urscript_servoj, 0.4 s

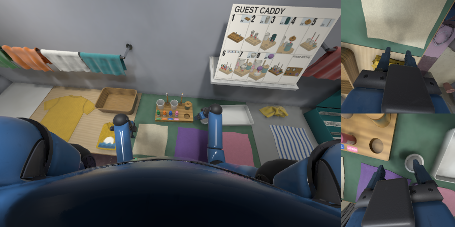R joints 2 1 102 8 -87 -27, 502 -199 118, 28 14 -95, 43 -90 0, 78. L joints 16 -15 121 0 -106 -106, 327 284 126, 0 -1 -100, -100 0 0, 41. Torso joints 794. Base. Camera 94 5 901, 47 3 -88, 7 -100 0
servoj([0.0373, 0.0143, 1.7803, 0.1480, -1.5144, -0.4730]) # right
rq_move(44) # right
servoj([0.2747, -0.2611, 2.1104, 0.0048, -1.8533, -1.8441]) # left
rq_move(145) # left
set_torso([0.794])
set_base([0.000, 0.000, 0.0000])

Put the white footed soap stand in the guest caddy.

servoj([0.1610, 0.0202, 1.6861, 0.1752, -1.4434, -0.5975]) # right
rq_move(14) # right
set_base([0.000, 0.000, -0.0001])
